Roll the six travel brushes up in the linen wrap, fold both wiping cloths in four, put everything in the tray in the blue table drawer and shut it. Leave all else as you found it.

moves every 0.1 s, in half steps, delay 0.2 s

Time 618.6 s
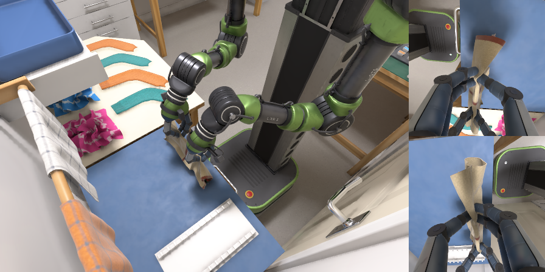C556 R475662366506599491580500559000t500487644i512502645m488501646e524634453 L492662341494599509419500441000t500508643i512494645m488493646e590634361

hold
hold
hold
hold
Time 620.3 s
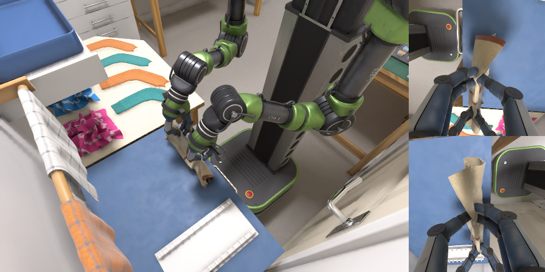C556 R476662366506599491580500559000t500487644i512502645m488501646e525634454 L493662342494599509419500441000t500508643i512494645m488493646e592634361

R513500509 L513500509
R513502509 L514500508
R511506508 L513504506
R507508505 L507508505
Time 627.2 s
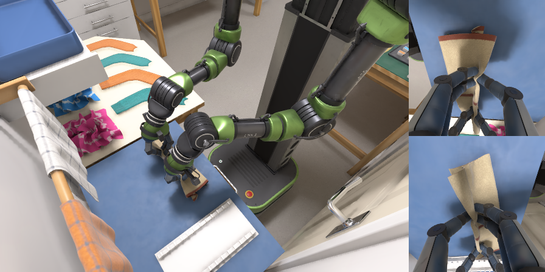C556 R459674354506599491580500559000t500487644i512502645m488501646e516634441 L476674330494599509419500441000t500508643i512494645m488494646e576633357

Rt500487502i500521502m500521501 Lt500517502i500482501m500483501
Rm500516501 Lm500487501
Lm500494500
Lt500502500i500498500
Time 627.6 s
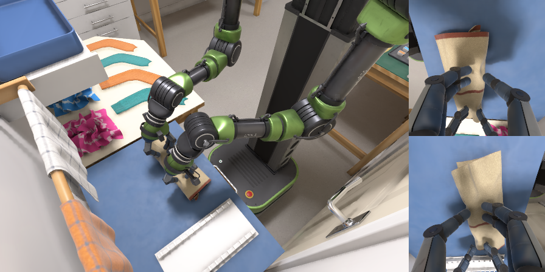C556 R459674354506599491580500559024t500478645i512519647m488519646e516634441 L476674330494599508419500441025t500522645i512480646m488480647e576633357

Rm500501500
hold
hold
hold
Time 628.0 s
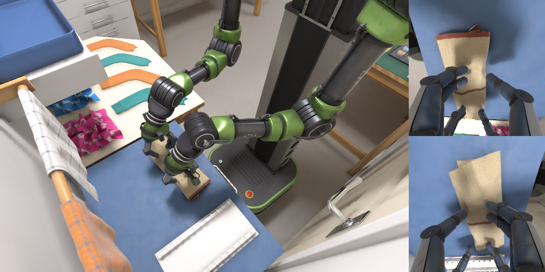C556 R459674354506599491580500559032t500475646i512524647m488524647e516634441 L476674330494599509419500441032t500525645i512476646m488476647e576633357

hold
hold
R500490503 L503490500
R499478504498500499500 L504478498502500501500
R498460506 L503460495503500502500
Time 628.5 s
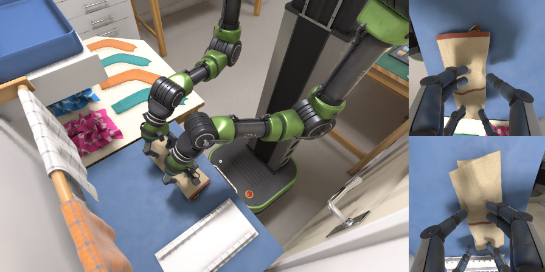C556 R459674354506599491580500559032t500475646i512524647m488524647e516634441 L476674330494599509419500441032t500525645i512476646m488476647e576633357

R496448509495500497500 L506448492505500503500
R485448524490500493500 L518448481510500507500
R474458540485500490500 L530458468515500510500
R466476554482500487500 L542476459518500513500
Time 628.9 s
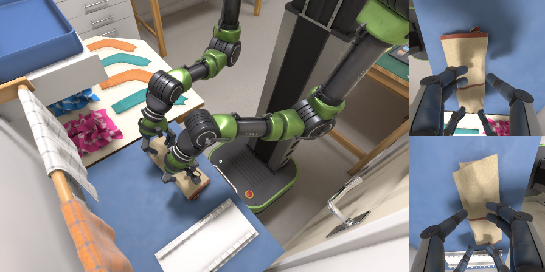C556 R458668355507599490580500559032t500475646i512524647m488524647e516633440 L476668329493599510419500441032t500525645i512476646m488476647e575633357

R462490561479500485500 L545488454520500514500
R461500565479500485500 L549500452521500515500
R460504563479500485500 L548502450521500515500
R473502545485502490500 L545506454521500515500
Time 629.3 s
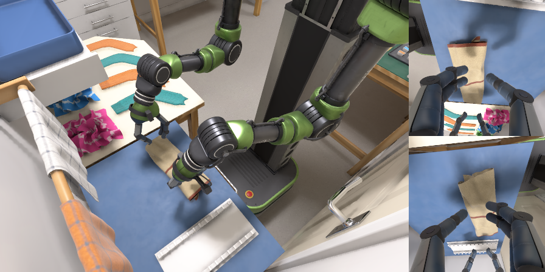C556 R452663364516596478580500559032t500475646i512524647m488524647e517634445 L484662321484596522419500441032t500525645i512476646m488476647e581634357

R485502524 L533502467515500510500
hold
hold
L502500501
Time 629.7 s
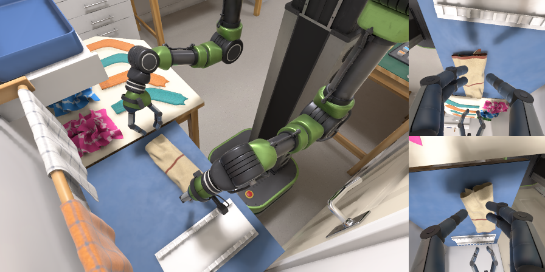C556 R447663371521593470581500559032t500475646i512524647m488524647e518634447 L490663315477592532419500441032t500525645i512476646m488476647e583634358

hold
hold
R503500492503498502500t500504500i500496500m500496500 L495502507497498498500t500496500i500503500m500504500
R504504483505498506500t500504499i500496499m500498499 L486506512492498494500t500498500i500501500m500502500
R505512472512496511500t500503500i500496500m500497500 L474514523486496488500t500493498i500504499m500505499
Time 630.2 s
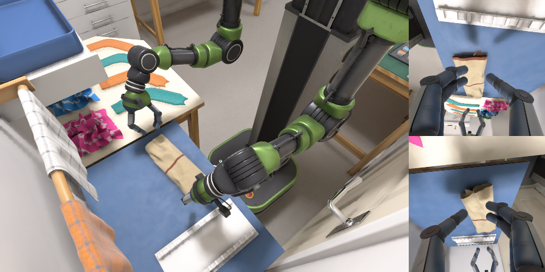C556 R447663371521593470581500559032t500475646i512524647m488524647e518634447 L491663314477592533419501441032t500525645i512476646m488476647e584634358

R507518463517496514500t500504499i500496499m500497499 L465518529482494484500t500499500i500501500m500501500
R508522454523494516500t500508498i500494498m500494499 L457522536477494481500t500495499i500504500m500504499
R508524451523494519500t500502500i500498500m500499500 L454522541474494481500t500501501i500501501m500500501
R509522450522494518500t500498501i500502501m500501501 L455524542472494480500t500497500i500502500m500503500
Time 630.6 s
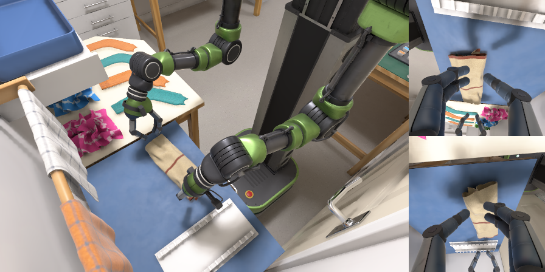C556 R448666366516596478579501561023t500480645i512519646m488520646e516634445 L486666318483596524421502439024t500520645i512479646m488480646e582634357

R508520454520494517500i500503501 L458522539474494481500t500502501i500500501m500499501
R507516463517494514500 L466516530480496486500m500499500
R504512473512496511500 L475510521487496491500
R505506486 L489506512492498494500
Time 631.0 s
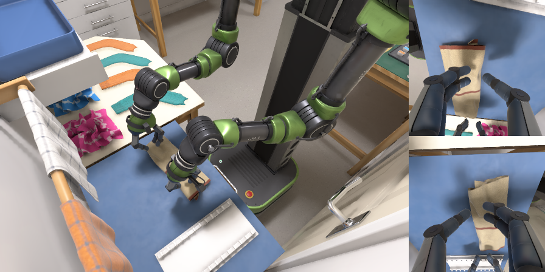C556 R449670357506600493577500564023t500480645i512519647m488520647e513633439 L478671324495600508424501436022t500519645i512480647m488481647e576633357

hold
R503498500 L500500503i500500499
L502498501
hold
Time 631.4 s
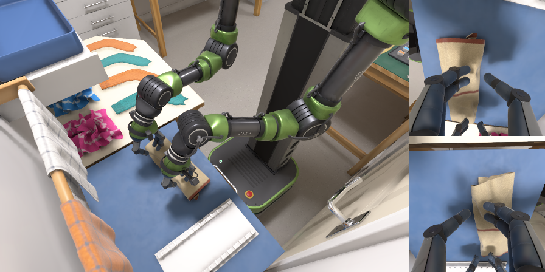C556 R449671355502600497576501565024t500479646i512520647m488520647e512633436 L475672326499600503424501435024t500521646i512480647m488480647e572633357

hold
R500504500 L502504501
R500508500 L502510501
R500516500 L500518500
R498522499 L500524500
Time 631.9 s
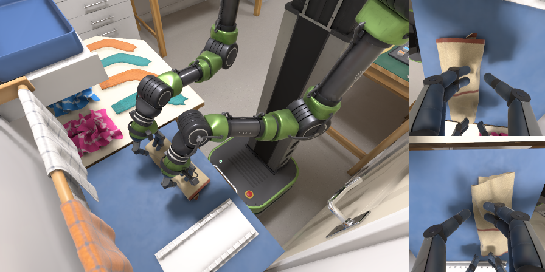C556 R449672355502600496576501565024t500479646i512520647m488520647e512633436 L475672326498600503424501435024t500521646i512480646m488480647e572633357

R497528498 L498528499
R497530498 L500530500
R497530498 L500530500
R498528499 L500528500
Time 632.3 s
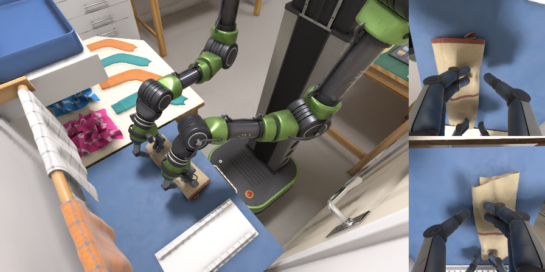C556 R448676354502600496576501565024t500479646i512520647m488520647e512633436 L475677326499600503424501435024t500521646i512480646m488480647e572633357

R498522499 L500522500
R500516500 L500516500
R500508500
hold
